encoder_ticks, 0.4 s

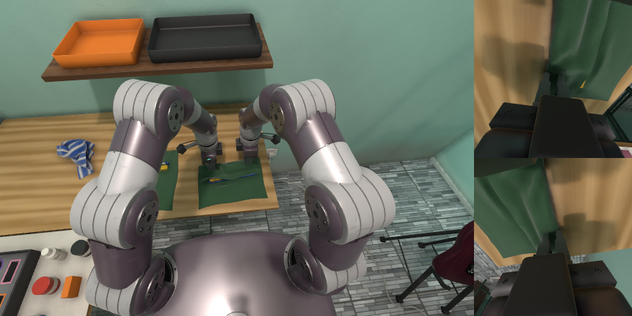R joints -14 18 43 81 0 37 -76, 446 -92 796, 0 0 -100, 100 0 0, 14. L joints -20 31 23 93 0 33 -69, 440 49 789, -1 1 -100, -100 0 1, 16. Torso joints 598. Base. Head -6 56. Camera 12 -7 1461, 55 -6 -83, -10 -100 0
1889,2258,2542,2973,2053,2465,1181,14,1816,2405,2305,3111,2043,2426,1261,16,598,0,0,2048,1984,2687

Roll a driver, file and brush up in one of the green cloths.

1887,2225,2541,2997,2050,2471,1186,21,1814,2371,2301,3133,2042,2439,1264,22,598,0,0,2048,1985,2686
